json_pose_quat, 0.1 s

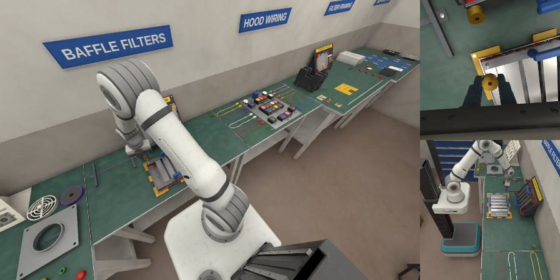R 542 170 99, 0 -1 -100, -20 -98 1, 25. Base. Camera -13 108 769, 53 -36 -77, -56 -83 0
{"arm": {"position": [0.542, 0.170, 0.099], "rotation": [0.004, 0.995, -0.102, -0.002], "gripper": 0.025}, "base": [0.000, 0.000, 0.000]}

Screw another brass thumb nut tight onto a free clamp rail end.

{"arm": {"position": [0.542, 0.174, 0.092], "rotation": [0.004, 0.995, -0.098, 0.000], "gripper": 0.020}}
